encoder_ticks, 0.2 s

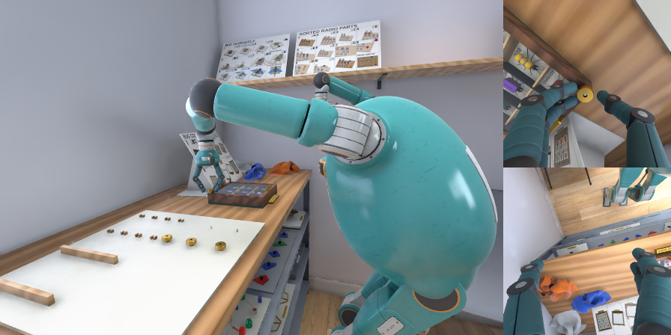R joints 143 116 -83 129 125 -110 -42, 291 -358 245, 0 0 -100, 0 100 0, 126, tips 0 -75 146, 12 74 147, -12 74 147. L joints 125 51 -101 81 -69 75 102, 574 121 63, 1 -1 -100, 63 77 0, 28, tips 0 23 145, 12 -23 147, -12 -22 147. Torso joints 413. Base. Camera -43 822 299, 51 -84 -17, -86 -52 -3
3676,3372,1103,3515,3466,792,1572,126,0,-75,146,12,74,147,-12,74,147,3465,2625,902,2973,1260,2900,3214,28,0,23,145,12,-23,147,-12,-22,147,413,0,0,2048

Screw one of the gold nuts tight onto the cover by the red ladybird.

3676,3372,1103,3515,3467,791,1572,126,0,-75,146,12,74,147,-12,74,147,3495,2622,853,2975,1297,2874,3500,28,0,23,145,12,-22,147,-12,-22,147,412,0,0,2048
